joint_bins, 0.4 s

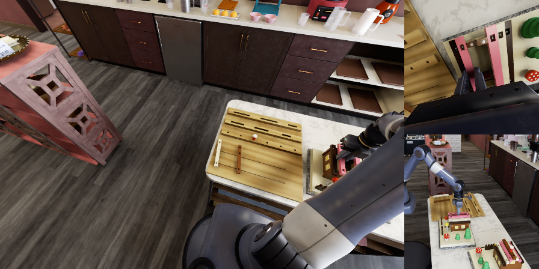R joints 30 49 72 0 59 -29, 517 -266 130, -1 0 -100, -2 -100 0, 16. Torso joints 537. Base. Camera 8 179 752, 53 21 -82, 37 -93 0

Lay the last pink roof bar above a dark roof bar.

128 130 128 128 126 128 27 128 128 128 128
